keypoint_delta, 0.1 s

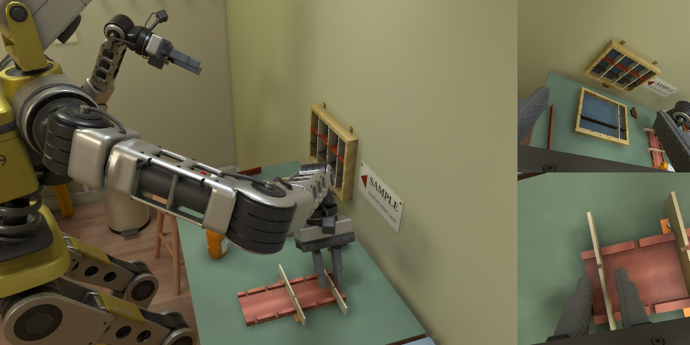R 124 638 615, 12 90 -43, -96 0 -28, 25. L -174 333 1071, 88 46 -10, 12 -42 -90, 110. Base. Camera 666, -2 52 85, 100 3 0

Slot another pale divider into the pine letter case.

R500504500501500500501500500 L500500500 B500500500
